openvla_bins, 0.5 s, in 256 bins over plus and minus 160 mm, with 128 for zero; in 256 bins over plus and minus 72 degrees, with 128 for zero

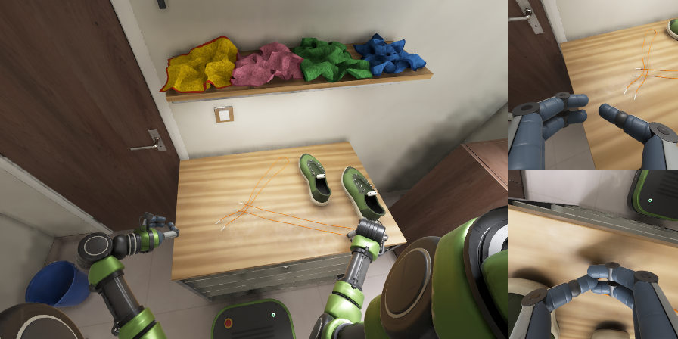R 430 277 904, -4 44 90, -90 38 -22, 0, tips 0 -4 127, 12 2 129, -12 3 130. L -308 188 757, 15 -18 97, 96 26 -11, 13, tips 0 15 129, 12 -15 131, -12 -15 131. Base. Camera 1787, 0 -60 -80

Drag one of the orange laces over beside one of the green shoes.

208 124 133 129 140 154 0 128 128 128 128 128 128 128 128 128 128 128 128 128 128 128 27 128 128 128 128 128 128 128 128 128 128 128 128
